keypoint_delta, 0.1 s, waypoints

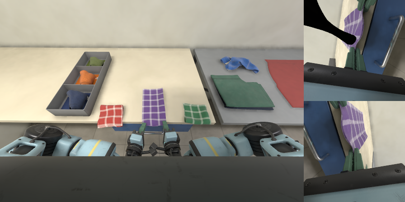R 67 544 248, -14 27 95, 0 -96 28, 2. L -41 543 236, 24 26 94, -1 96 -26, 2. Base. Head 0 54. Camera 1351, 0 81 59, 100 0 0

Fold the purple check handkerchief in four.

R501478500498515494498524494 L500477500500514493500524494 B501500500 E500496
